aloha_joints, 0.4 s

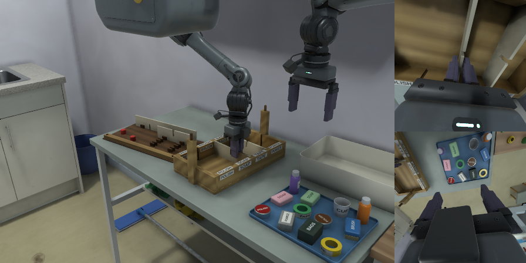R joints 70 72 -90 143 -84 -18 160, 260 -294 337, 0 0 -100, 0 -100 0, 94. L joints 53 11 -108 73 -55 -28 59, 349 37 59, 0 0 -100, 100 -1 0, 15. Torso joints 663. Base. Camera -539 -743 666, 61 69 -40, 74 -67 -3
[0.930, 0.183, -1.890, 1.283, -0.965, -0.485, 1.038, 0.16, 1.226, 1.258, -1.563, 2.492, -1.458, -0.319, 2.786, 1.00, 0.663, 0.000, 0.000, 0.000]

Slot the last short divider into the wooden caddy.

[1.001, 0.292, -1.866, 1.489, -1.055, -0.510, 1.140, 0.16, 1.223, 1.256, -1.564, 2.490, -1.456, -0.322, 2.786, 1.00, 0.664, 0.000, 0.000, 0.000]
